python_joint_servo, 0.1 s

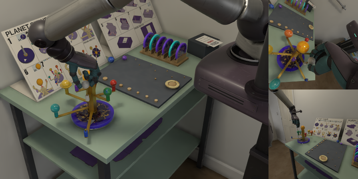R joints -64 64 -29 63 6 88 144, 441 338 192, 0 0 -100, -22 -97 0, 23, tips 15 28 124, 24 65 125, 6 65 125, -10 41 63, -21 40 57. Torso joints 863. Base. Camera -308 833 764, 60 -57 -56, -69 -72 0
arm.servo_j([-1.111, 1.125, -0.502, 1.103, 0.102, 1.539, 2.511])
arm.gripper.move(0.023)
arm.move_thumb(0.015, 0.028, 0.124)
arm.move_index(0.024, 0.065, 0.125)
arm.move_middle(0.006, 0.065, 0.125)
arm.move_ring(-0.010, 0.041, 0.063)
arm.move_little(-0.021, 0.040, 0.057)
torso.move(0.863)
base.move(0.000, 0.000, 0.000)

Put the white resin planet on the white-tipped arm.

arm.servo_j([-1.110, 1.139, -0.498, 1.104, 0.106, 1.524, 2.514])
arm.gripper.move(0.008)
arm.move_thumb(0.015, 0.031, 0.124)
arm.move_index(0.023, 0.064, 0.125)
arm.move_middle(0.006, 0.063, 0.125)
arm.move_ring(-0.010, 0.041, 0.062)
arm.move_little(-0.021, 0.039, 0.058)
